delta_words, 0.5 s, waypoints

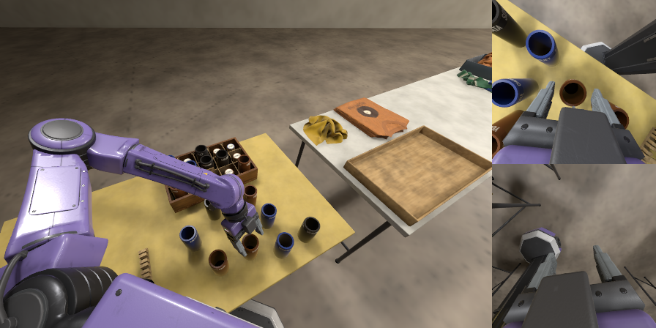R 595 484 2, 0 100 0, 92 0 -39, 72. L 14 585 202, 31 91 -27, -65 0 -76, 72. Base. Head 18 49. Camera 703, 0 75 66, 100 0 0

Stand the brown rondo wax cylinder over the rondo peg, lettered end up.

L left 1 down 18 tipaway 0 B500500500
